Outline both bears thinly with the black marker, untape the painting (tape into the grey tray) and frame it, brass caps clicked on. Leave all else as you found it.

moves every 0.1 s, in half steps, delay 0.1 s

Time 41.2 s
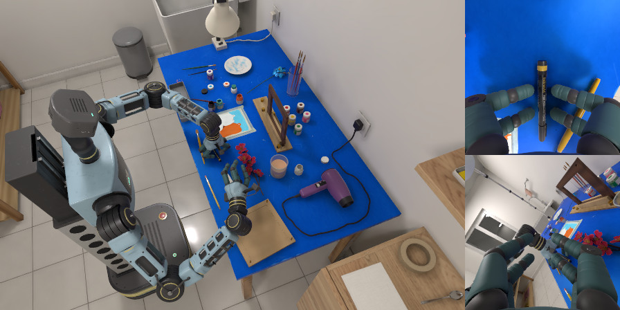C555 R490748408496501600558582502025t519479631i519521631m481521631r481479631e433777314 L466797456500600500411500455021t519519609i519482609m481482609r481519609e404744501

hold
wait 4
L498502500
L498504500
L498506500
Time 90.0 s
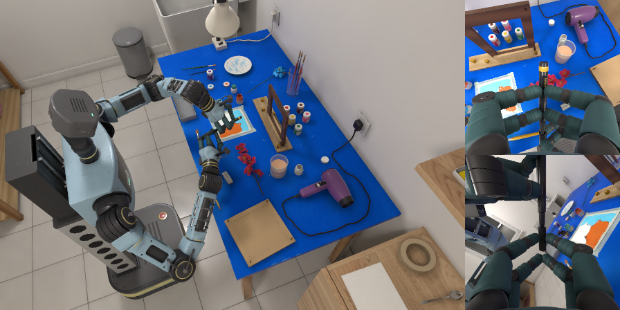C555 R466749447497500600557582502006t519489631i519511631m481506630r481494630e438781329 L487738450557582502504500400001t519509607i519492607m481492607r481509607e410730496

Ri502488495
Ri502488495
Ri502488495
Ri502488495
R500498500t500508497i502485493m500488494r500512494
R504496500t500514494i502476487m500480489r500520489
R508492500t500517491i501472483m500476484r500525484
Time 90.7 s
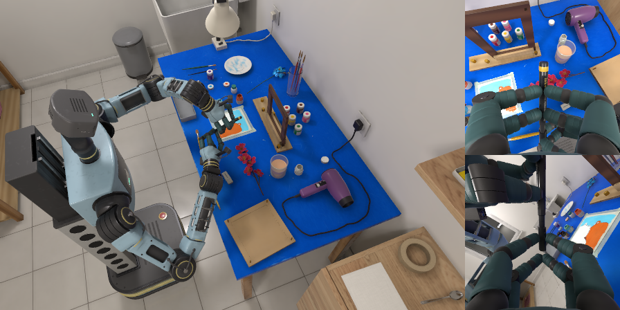C555 R466749447497500600557582502005t519489631i519511631m481505630r481494630e439781330 L487738450557582502504500400001t519509607i519492607m481492607r481509607e410730496

R510490500t500518491i501472483m500475484
R512488501i501473483
R514488501i501473484
R514488501i501473484
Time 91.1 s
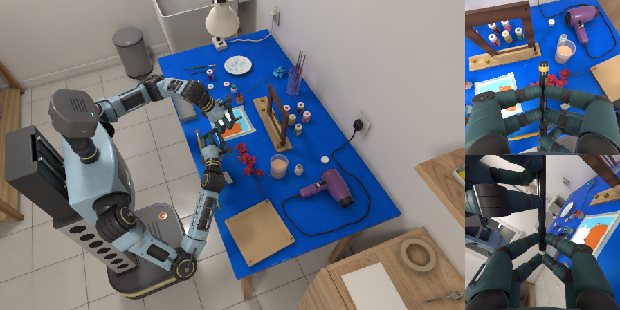C555 R469747448497500600557582502004t519490630i519510631m481505630r481495630e440780330 L487738450557582502504500400001t519509607i519492607m481492607r481509607e410730496

R512490501i501473484
R510490500i501473484
R512490499i501473484
R512488499502500500500i501473484
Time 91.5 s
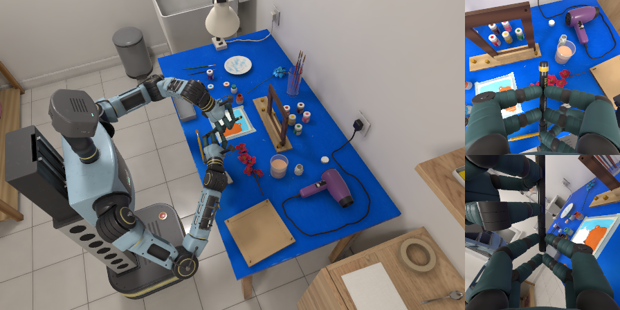C555 R470746448497500600557582502004t518490630i519510631m481505630r481495630e441779331 L488737450557582502504500400001t519509607i519492607m481492607r481509607e410730496

Ri501473484
R508490500i501473484
R506492500i501473484
Ri501473484 L492504498
Ri501473484
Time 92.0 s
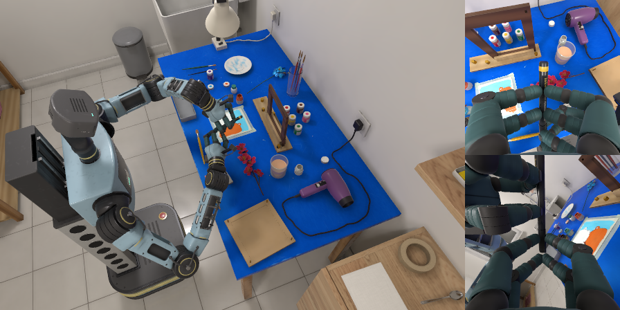C555 R471745448496500600557582502004t518490630i519510631m481505630r481495630e441779332 L488737451557582502504500400001t519509607i519492607m481492608r481509607e410730496

Ri501473484
R500498500
R492502500
R488506499t500509496i501485493m500487493r500513493
